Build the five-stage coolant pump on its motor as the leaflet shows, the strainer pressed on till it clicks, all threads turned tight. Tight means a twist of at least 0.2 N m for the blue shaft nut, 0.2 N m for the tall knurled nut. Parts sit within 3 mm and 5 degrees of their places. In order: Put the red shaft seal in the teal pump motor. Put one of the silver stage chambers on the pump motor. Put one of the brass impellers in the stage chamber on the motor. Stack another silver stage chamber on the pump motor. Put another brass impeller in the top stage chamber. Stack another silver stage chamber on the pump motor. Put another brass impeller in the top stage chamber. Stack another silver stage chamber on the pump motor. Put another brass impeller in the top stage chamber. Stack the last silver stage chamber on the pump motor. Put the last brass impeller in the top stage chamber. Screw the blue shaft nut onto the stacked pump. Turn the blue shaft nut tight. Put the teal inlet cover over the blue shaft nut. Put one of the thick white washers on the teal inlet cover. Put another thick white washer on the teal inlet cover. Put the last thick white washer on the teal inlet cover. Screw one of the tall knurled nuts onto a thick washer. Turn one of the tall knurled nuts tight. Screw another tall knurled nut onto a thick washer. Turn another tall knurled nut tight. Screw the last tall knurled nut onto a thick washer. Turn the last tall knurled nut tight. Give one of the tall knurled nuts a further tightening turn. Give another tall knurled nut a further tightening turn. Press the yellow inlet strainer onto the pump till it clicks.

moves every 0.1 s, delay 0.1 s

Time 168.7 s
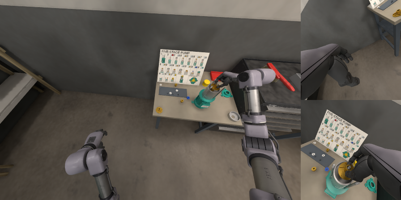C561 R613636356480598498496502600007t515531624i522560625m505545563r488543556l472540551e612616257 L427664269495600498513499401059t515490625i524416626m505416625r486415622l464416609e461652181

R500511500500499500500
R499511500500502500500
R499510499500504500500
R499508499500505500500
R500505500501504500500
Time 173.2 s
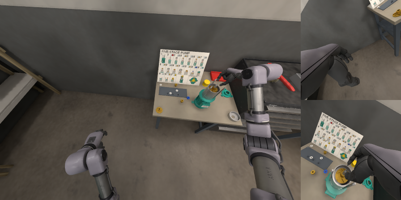C561 R613627356480598500505501600014t515526624i522567626m505544574r489540566l473537559e613615258 L427664269495600498513499401059t515490625i524416626m505416625r486415622l464416609e461652181

hold
hold
hold
R499501500
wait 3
Rt500499501i500502501m500500501
Rt500491502i501512502m500501511
Rt500478502i502523502m500513534
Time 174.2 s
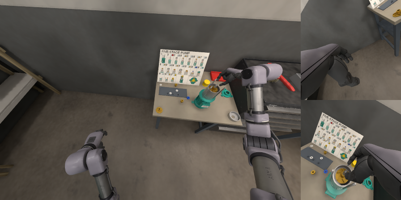C561 R613628356479598500505501600016t515525625i522568626m505544575r489540566l473537559e613615258 L427664269495600498513499401059t515490625i524416626m505416625r486415622l464416609e461652181

Rt500469499i503532498m500544546
Rt500472497i502524497m500557536
Ri501515496m500540514
Rm500523501
Rm500510499
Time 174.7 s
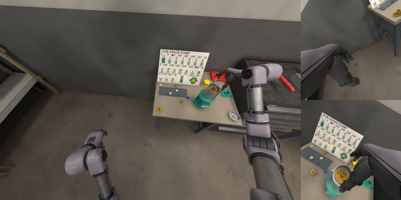C561 R613628356479598500505501600096t515489623i526603625m505598626r489540566l473537559e613615258 L427664269495600498513499401059t515490625i524416626m505416625r486415622l464416609e461652181

Ri500503499
hold
hold
R507500499501502499500t500505501i500499500m500499500
R514500498502504499500t500509501i500496500m500495500
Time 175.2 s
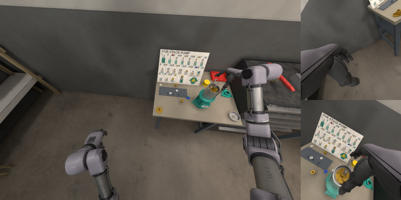C561 R613628356480598500505501600096t515488623i526604625m505606625r489540566l473537559e613615258 L427664269495600498513499401059t515490625i524416626m505416625r486415622l464416609e461652181

R518501498502506499500t500511501i499493500m500492500
R518502498502506498500t500511500i499494499m500490500
R518507498502506498500t500510500i500494498m500490500
R519512497502507498500t500510500i499494499m500489500
R525520495503509497500t500511500i499492500m500489500
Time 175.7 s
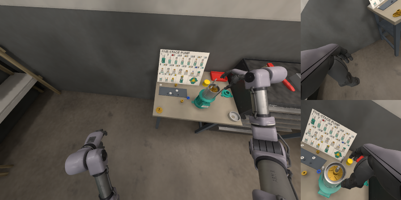C561 R622630355483598505516497599072t515505624i525592625m505593625r489540566l473537559e618614252 L427664269495600498513499401059t515490625i524416626m505416625r486415622l464416609e461652181

R530525493504511497500t500511500i499491500m500489500
R534530489504513496500t500511500i499490500m500490500
R536534486505515495500t500510500i499490500m500490500
R534536483505516494500t500509500i499489500m500489500
R534537480504516494500t500509500i499489500m500489500
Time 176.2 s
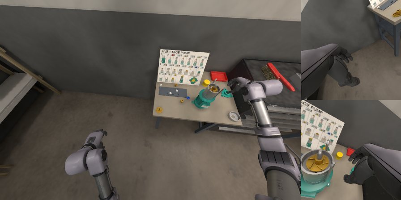C561 R638643351491599514535490593043t515520624i523578625m505577625r489540566l473537559e623615241 L427664269495600498513499401059t515490625i524416626m505416625r486415622l464416609e461652181

R532538477504516494500t500502500m500495500
R528537474504516494500t500503500i500495500m500495500
R525538470503517494500t500502499i500499499m500498499
R521536467503516494500t501514496i500494498m500493497r500500498l500500498
R519536465503516493500t500501500i500498500m500499500r500499500l500500501
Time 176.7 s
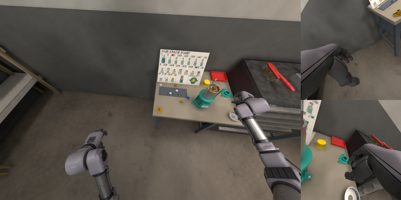C561 R655664337508597522561478576022t515529624i522566625m505566625r489540566l473537559e625620224 L427664269495600498513499401059t515490625i524416626m505416625r486415622l464416609e461652181

R517535464502516493500t501508498i500496499m500496499r500500499l500500499
R514532466501515494500t500494502i500503501m500502502r500500501l500500501
R512527470501513495500t500499500i500501500m500500501
R510522475501510496500t500494502i500502501m500502501
R507518479501508496500t500497501
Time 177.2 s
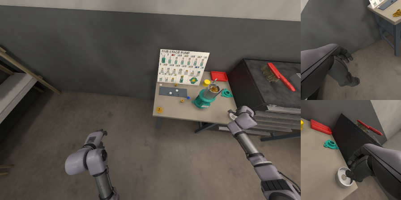C561 R663679321523595521574469559017t515532623i522565625m505564625r489540566l473537559e622625216 L427664269495600498513499401059t515490625i524416626m505416625r486415622l464416609e461652182

R505513485500506497500
R503509490500504499500
hold
R501501499
hold
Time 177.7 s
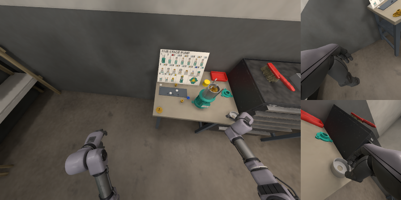C561 R666685313529594519578466552021t515529624i522565625m505565625r489540566l473537560e620628213 L427664269495600498513499401059t515490625i524416626m505416625r486415622l464416609e461652181

hold
hold
R499505503
R498510506
R496516507
R496518507500501499500
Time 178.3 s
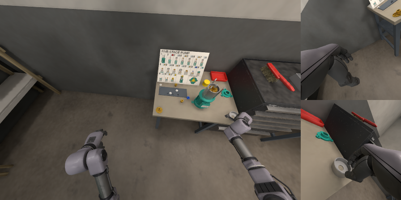C561 R665688315528594519578466552021t515529624i522565625m505565625r489540566l473537560e616631216 L427664269495600498513499401059t515490625i524416626m505416625r486415622l464416609e461652182

R497517505
R498515503500500500500t500502500i500499500m500499500
R500513501t500505500i500496500m500495500
R500510499t500505500
Rt500505500i500496500m500495500
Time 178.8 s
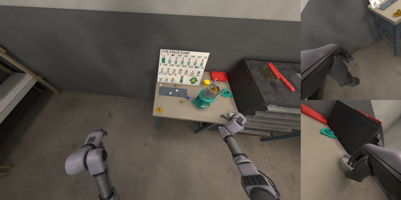C561 R665696317529594519579466551015t515532624i522563625m505562625r489540566l473537560e610636219 L427664269495600498513499401059t515490625i524416626m505416625r486415622l464416609e462652181

Rt500505500i500496500m500495500
R500500500t500505500i500496500m500495500
Rt500505500i500495500m500495500
Rt500501500i500495500m500495500
Ri500495500m500500499
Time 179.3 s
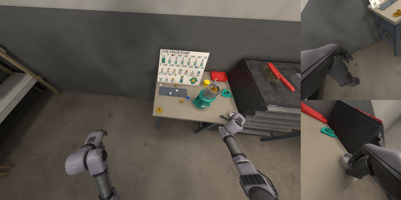C561 R664697317529594519578466552003t515538625i521557625m505556626r489540566l473537560e610636220 L427664269495600498513499401059t515490625i524416626m505416625r486415622l464416609e461652181

Rt500500499
Rt502518494i499494497m500491496r500500499l500500499
R500499500t504533485i499487493m500484492r500500497l500500497
R500493500t505536482i499484492m500482491
R500485501i499483492m500482490r500500497l500500497
R497478503t505536479i498480490m500479488r500500497l500500498
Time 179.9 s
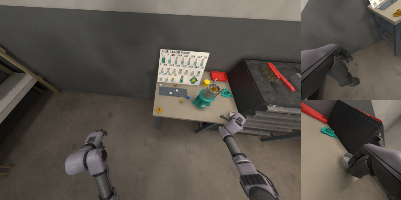C561 R664696316529594519579466552000t515541624i521555625m505555626r489540563l473537557e612635219 L427664269495600498513499401059t515490625i524416626m505416625r486415622l464416609e461652182

R494474505500499499500t506537478i498478489m500478487l500500498
R488469507500498499500r500500497l500500498
R483464509501498499500l500501498
R477458512501497499500r500501497l500501498
R475455514500496499500
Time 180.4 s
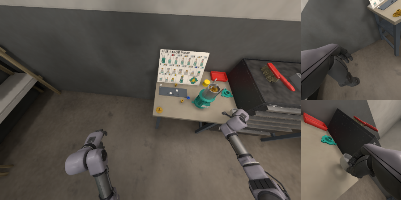C561 R658680320529594520577465553000t515542624i521555625m505555626r489540559l473538553e617630216 L427664269495600498513499401059t515490625i524416626m505416625r486415622l464416609e461652182

R473452515500496499500
R473452515501497499500t506536479m500478486r500501499l500501499
R472452516501497499500
R473453515501496499500
R472452515501496499500r500501499l500501499
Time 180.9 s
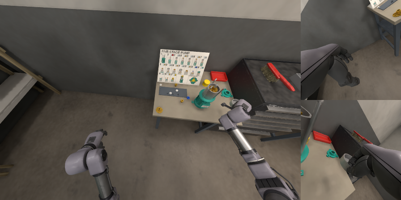C561 R645658326529593522573463557000t515542624i521555625m505555626r488542557l472539552e620627219 L427664269495600498513499401059t515490625i524416626m505416625r486415622l464416609e461652182

R474453515501497499500
R474456515501497499500
R476459513501497499500
R479465511500497499500
R483472509500498499500
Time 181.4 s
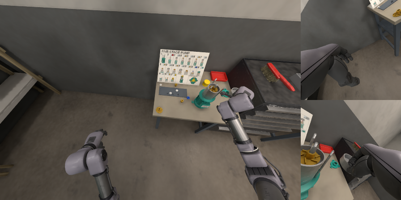C561 R630632334529592525569462562000t515542624i521555625m505555626r488543556l472540551e613630234 L427664269494600498513499401059t515490625i524416626m505416625r486415622l464416609e462652182

R487480508501498499500
R488487507
R485492508501498499500
R480496510501497499500
R473498514501496499500
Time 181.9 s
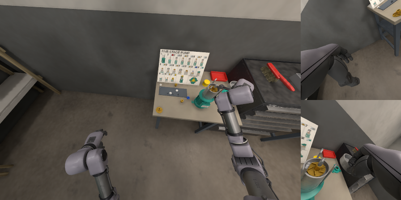C561 R623625338529592527566461564000t515542624i521555625m505555626r488543556l472540551e605634241 L427664269495600498513499401059t515490625i524416626m505416625r486415622l464416609e462652182

R468498517501496499500
R468498517501496499500
R473499514501497499500
R482499510501498499500
R488499507501498499500
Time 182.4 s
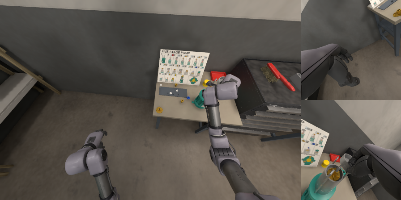C561 R608624346528591530562459567000t515542624i521555625m505555626r488543556l472540551e584640250 L427664269494600498513499401059t515490625i524416626m505416625r486415622l464416609e462652182

R494499504
hold
hold
hold
hold
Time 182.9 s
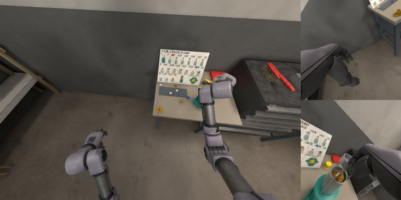C561 R605624348528591531560458568000t515542624i521555625m505555626r488543556l472540551e580640252 L427664269495600498513499401059t515490625i524416626m505416625r486415622l464416609e461652182

hold
Rt506535480m500477485
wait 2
R500500500500500499500
R499502500500500497500
R498504501500500496500
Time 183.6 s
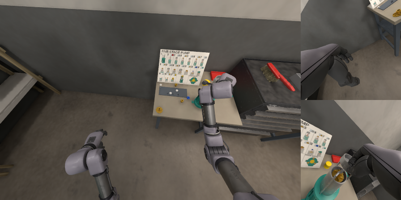C561 R605625348529591531560458568000t515542624i521555625m505554626r488543556l472540551e579641252 L427664269495600498513499401059t515490625i524416626m505416625r486415622l464416609e461652182

R498505501500500495500
R499505501
R499504500500500498500
R500503500
R500503500
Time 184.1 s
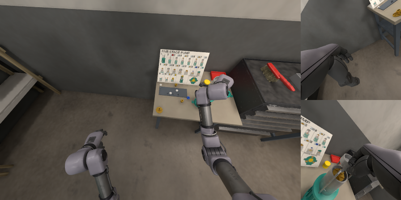C561 R604627348533589530558455568000t515542624i521555625m505554626r488543556l472540551e577642250 L427664269495600498513499401059t515490625i524416626m505416625r486415622l464416609e462652182

R500504500
R500504500
R500504500
R500503500
R500502500
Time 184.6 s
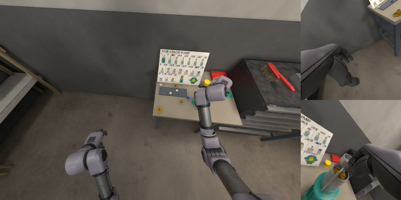C561 R604630348534589530558455568000t515542624i521555625m505554626r488543556l472540551e577643249 L427664269495600498513499401059t515490625i524416626m505416625r486415622l464416609e461652182

hold
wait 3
Rt505535481i498478489
R500498501
hold
hold
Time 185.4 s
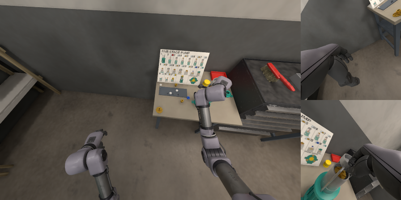C561 R604630348534589530558455568000t515542624i521555625m505554626r488543556l472540551e577643249 L427664269495600498513499401059t515490625i524416626m505416625r486415622l464416609e461652182

hold
R500506500
R500514500
R500519499
R500519500
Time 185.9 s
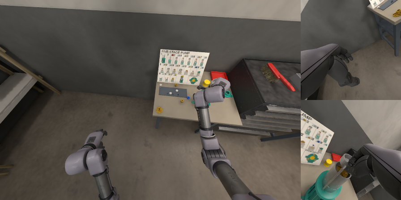C561 R604634348534589530558455569000t515542624i521555625m505554626r488543556l472540551e577643247 L427664269495600498513499401059t515490625i524416626m505416625r486415622l464416609e461652181

R501515500
R501510500
R500504500
R500501500
hold
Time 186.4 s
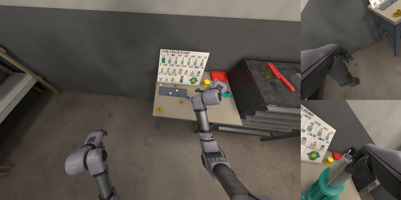C561 R604640348534589530558455568000t515542624i521555625m505554626r488543556l472540551e577645244 L427664269495600498513499401059t515490625i524416626m505416625r486415622l464416609e461652182

hold
R500501500t502519492i499488495m500488493
R500501500500500500500t500499500i500501500m500499500
Rm500501500
Rt500499500
Ri500499499m500500499
R500501500t500499500i500500499m500500499
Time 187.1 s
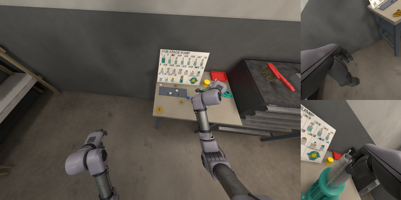C561 R604640348534589530558455568002t515540624i521558626m505557626r488543556l472540551e577645244 L427664269495600498513499401059t515490625i524416626m505416625r486415622l464416609e461652181

Rt500495500i500504500m500504500
Rt500493500i501505500m500506499r500498505l500499504
Rt500493500m500504499r500499505l501497505
Rt500497500i500501500r500500506l501498506
R500497500i500499500m500499500r500499505l500499504
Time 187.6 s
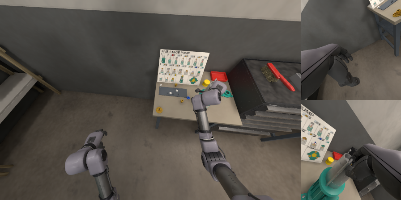C561 R604640348534589530558455568015t515532624i522563625m505562625r488542561l473537556e577645244 L427664269495600498513499401059t515490625i524416626m505416625r486415622l464416609e461652181

R500492500t500501500r500499504l500500503
R500486500i500499500r500499503l500500502
R500482500
R500480500
R500480501
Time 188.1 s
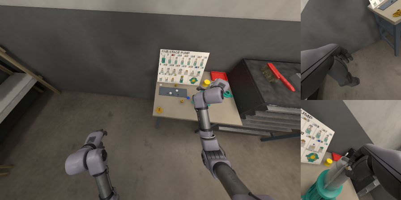C561 R604633348534589530558455568013t515533624i522561625m505561625r489540566l473537559e577644247 L427664269495600498513499401059t515490625i524416626m505416625r486415622l464416609e461652181

R500483500
R500488500
R500493500
hold
hold
